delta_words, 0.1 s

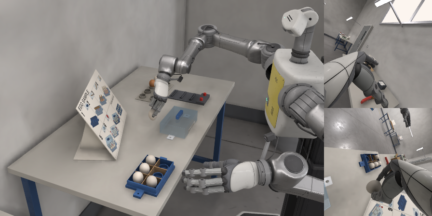R -30 767 1358, -43 90 -4, 7 -1 -100, 21, tips 14 24 134, 17 75 135, 7 49 67, -11 47 60. L 100 563 695, -85 26 45, 52 27 81, 104, tips 9 10 133, 25 -112 135, 7 -113 135, -11 -113 131. Base. Camera 936, 0 48 88, 100 -1 0

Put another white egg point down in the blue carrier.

R right 5 up 1 near 55 ccw 4 close 16t501514498i501487497m500499500r500499500 L right 0m500500500 B500500500
